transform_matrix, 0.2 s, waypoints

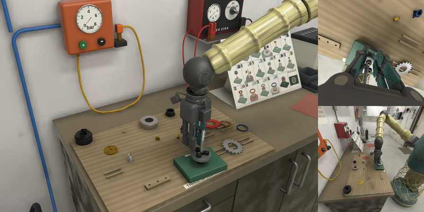R 631 -207 90, 0 0 -100, -23 -97 0, 23. Camera 251 449 654, 53 -68 -51, -78 -62 1
matrix: 0.974 -0.227 -0.004 0.631 -0.227 -0.974 0.003 -0.207 -0.005 -0.002 -1.000 0.090; gripper: 0.023

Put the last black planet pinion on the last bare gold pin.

matrix: 0.975 -0.223 -0.003 0.656 -0.223 -0.975 -0.001 -0.202 -0.002 0.002 -1.000 0.103; gripper: 0.061
